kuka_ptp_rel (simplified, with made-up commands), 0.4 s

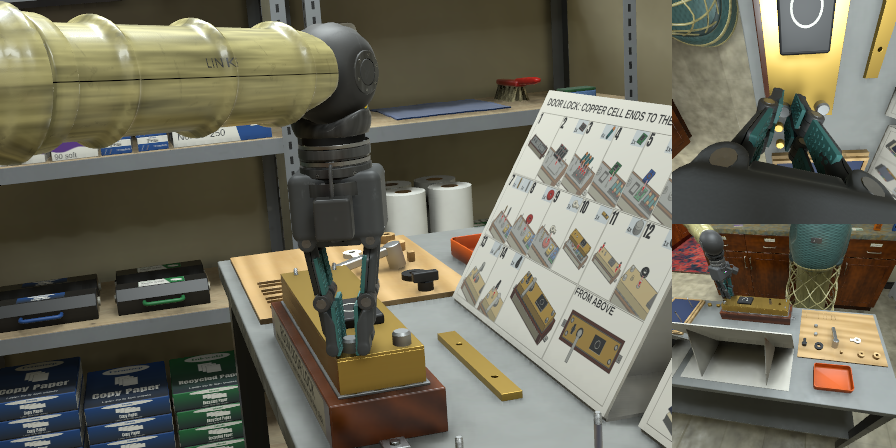R joints 102 72 75 120 -88 -86 -28, 614 -382 104, 0 0 -100, 97 -26 0, 13. Torso joints 641. Camera 509 -1206 381, 12 97 -21, 99 -14 -8

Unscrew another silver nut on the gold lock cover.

PTP_REL {A1 -2.01, A2 0.16, A3 2.15, A4 0.01, A5 -0.47, A6 -0.48, A7 -43.84}
GRIP(0.2)
SET_torso({t1 1.5})
